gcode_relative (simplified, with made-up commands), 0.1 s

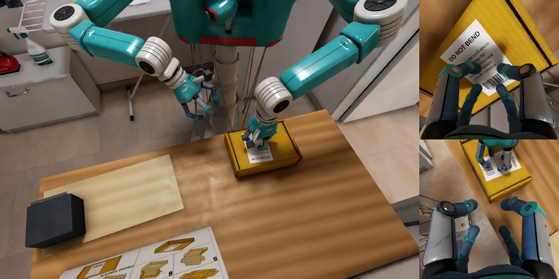R 461 -50 175, 10 61 -78, 61 -66 -44, 50, tips 0 -32 124, 31 0 123, 0 32 123, -32 0 123. L 507 113 85, 0 1 -100, 30 -95 0, 36, tips 0 24 123, 25 0 123, 0 -25 123, -25 0 123. Base. Camera 864 -11 708, -49 -4 -87, -7 100 -1

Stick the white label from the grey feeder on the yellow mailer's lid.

T1 G91 G1 X0.0 Y0.0 Z0.0 A0.0 B0.0 C0.0 S50.0
T2 G91 G1 X2.5 Y0.8 Z-5.2 A0.0 B0.0 C0.0 S36.6
